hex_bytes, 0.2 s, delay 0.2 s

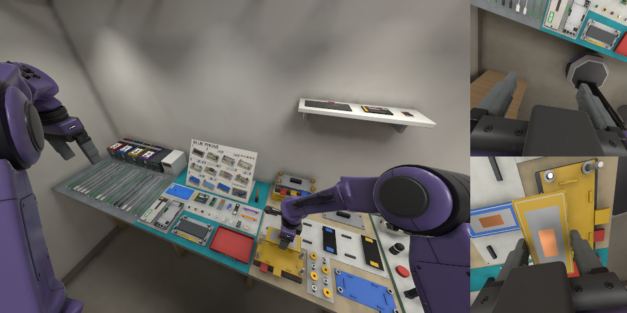R 203 667 318, 0 100 0, -35 0 -94, 66. L -479 296 390, 0 100 0, 98 0 -21, 94. Base. Camera 764, 0 60 80, 100 0 0

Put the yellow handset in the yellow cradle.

80B8F59038177F87FE632800800800800800800000800800800
